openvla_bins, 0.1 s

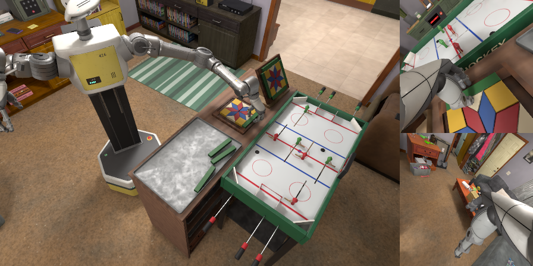R -733 -63 947, 0 63 77, 5 77 -63, 104, tips 9 -10 133, 25 112 135, 7 113 135, -11 113 131. L 329 -95 1488, -15 53 84, -75 -61 25, 29, tips 15 -28 134, 26 -72 135, 7 -73 136, -11 -46 62. Base. Camera 1129, 0 -64 -77

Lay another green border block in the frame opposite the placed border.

128 128 128 128 128 128 255 128 128 128 128 128 128 128 128 128 128 128 128 128 128 127 128 128 128 69 128 128 128 128 128 128 128 128 128 128 128 128 128 128 128
